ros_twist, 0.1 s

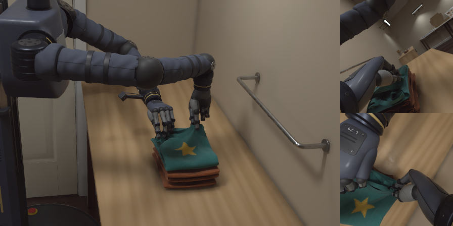R 583 -84 112, 5 -67 -74, -6 74 -67, 0, tips 14 39 125, 25 49 125, 6 48 126, -10 43 56, -22 42 51. L 453 -139 107, 18 -65 -74, -21 71 -68, 0, tips 14 -44 125, 21 -55 127, 1 -51 125, -13 -48 122, -28 -49 109. Camera 378 -1441 864, 7 89 -46, 100 -4 7

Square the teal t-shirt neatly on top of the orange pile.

right_twist: {linear: {x: 0.005, y: 0.010, z: 0.010}, angular: {x: 0.00, y: 0.00, z: 0.00}}
right_gripper: {position: 0.000}
right_thumb: {thumb_x: 0.000, thumb_y: 0.000, thumb_z: 0.000}
right_index: {index_x: 0.000, index_y: 0.000, index_z: 0.000}
right_middle: {middle_x: 0.000, middle_y: 0.000, middle_z: 0.000}
right_ring: {ring_x: 0.000, ring_y: 0.000, ring_z: 0.000}
right_little: {little_x: 0.000, little_y: 0.000, little_z: 0.000}
left_twist: {linear: {x: -0.004, y: 0.014, z: 0.010}, angular: {x: 0.00, y: 0.00, z: 0.00}}
left_gripper: {position: 0.000}
left_thumb: {thumb_x: 0.000, thumb_y: 0.000, thumb_z: 0.000}
left_index: {index_x: 0.000, index_y: 0.000, index_z: 0.000}
left_middle: {middle_x: 0.000, middle_y: 0.000, middle_z: 0.000}
left_ring: {ring_x: 0.000, ring_y: 0.000, ring_z: 0.000}
left_little: {little_x: 0.000, little_y: 0.000, little_z: 0.000}
